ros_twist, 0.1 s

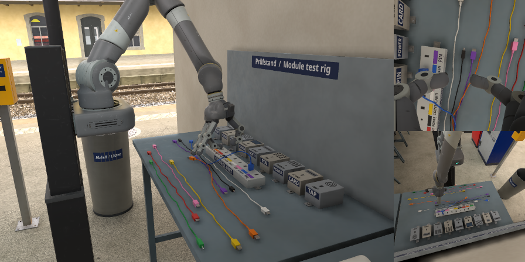R 475 -174 163, 9 -29 -95, -100 -5 -9, 34, tips 0 -29 158, 30 125 157, 0 28 160, -30 122 159. Base. Camera -35 -1163 554, 35 89 -28, 93 -38 -3

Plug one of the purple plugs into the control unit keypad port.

twist: {linear: {x: -0.043, y: 0.011, z: -0.088}, angular: {x: -0.55, y: 0.31, z: -0.23}}
gripper: {position: 0.034}
thumb: {thumb_x: 0.000, thumb_y: 0.000, thumb_z: 0.000}
index: {index_x: 0.000, index_y: 0.000, index_z: 0.000}
middle: {middle_x: 0.000, middle_y: 0.000, middle_z: 0.000}
ring: {ring_x: 0.000, ring_y: 0.000, ring_z: 0.000}
cmd_vel: {linear: {x: 0.000, y: 0.000}, angular: {z: 0.00}}
